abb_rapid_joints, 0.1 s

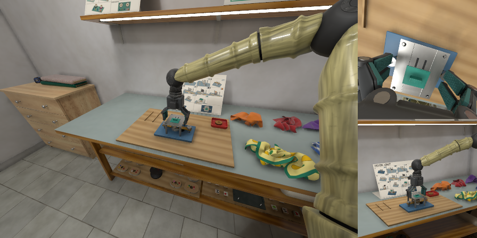R joints 139 24 45 103 -48 -66 75, 706 -63 96, 1 1 -100, -39 -92 -1, 112. Torso joints 395. Base. Head -7 32. Camera 139 -11 465, 84 -10 -54, -12 -99 0
MoveAbsJ [139.3,23.6,45.4,103.3,-47.5,-66.1,75.4], vmax, fine, tool0;
g_MoveTo 111.6;
Set_torso [394.8];
Set_base [0.0,0.0,0.0];
Set_head [-7.0,32.4];

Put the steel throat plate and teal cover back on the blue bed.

MoveAbsJ [139.3,23.5,45.4,103.2,-47.4,-66.2,75.3], vmax, fine, tool0;
g_MoveTo 112.0;
